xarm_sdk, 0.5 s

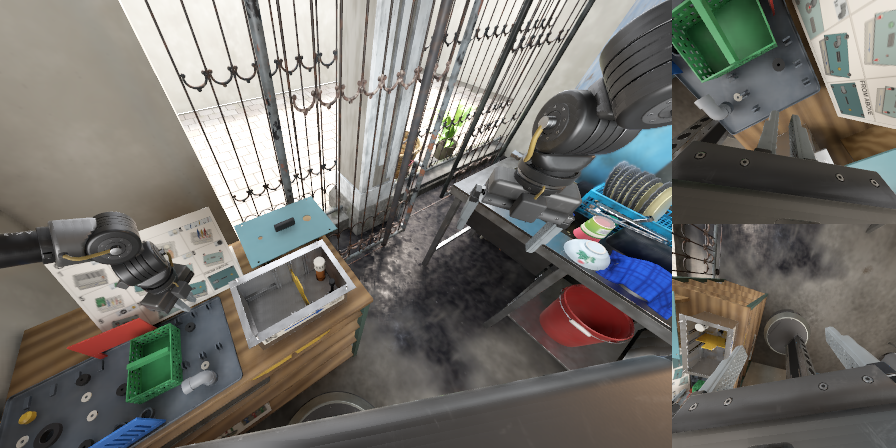R 359 -351 461, 0 0 -100, -58 -81 0, 110. L 454 356 169, 0 -1 -100, 94 -33 0, 16. Base. Camera 128 -12 798, 66 -10 -74, -15 -99 0
right.set_servo_cartesian([358.9, -351.0, 461.1, 180.0, 0.2, -35.6])
right.set_gripper_position(850)
left.set_servo_cartesian([454.3, 355.6, 168.6, 179.7, 0.3, 70.8])
left.set_gripper_position(123)
base.move(0.0, 0.0, 0.0)

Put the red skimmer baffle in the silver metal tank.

right.set_servo_cartesian([358.9, -351.0, 461.2, 179.9, 0.2, -35.7])
left.set_servo_cartesian([437.0, 482.1, 161.9, 179.7, -0.1, 91.2])
